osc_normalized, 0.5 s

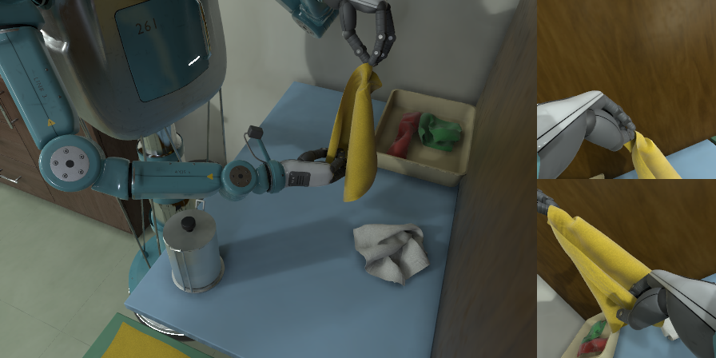R 482 98 1021, -8 98 -17, 100 9 1, 1, tips 16 42 123, 21 57 124, 4 59 125. L 514 116 1237, 45 -31 -84, -88 -34 -34, 0, tips 13 -44 122, 20 -54 124, 4 -54 124. Base. Camera 791 -495 1582, -45 55 -70, 77 63 0

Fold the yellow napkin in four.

[0.000, 0.000, 0.000, 0.000, 0.000, 0.000, 0.89, -0.002, -0.015, 0.008, 0.000, 0.005, 0.007, 0.000, 0.000, 0.000, 0.000, 0.000, 0.000, 0.000, 0.000, 0.000, 1.00, 0.000, 0.000, 0.000, 0.000, 0.000, 0.000, 0.000, 0.000, 0.000, 0.000, 0.000, 0.000]
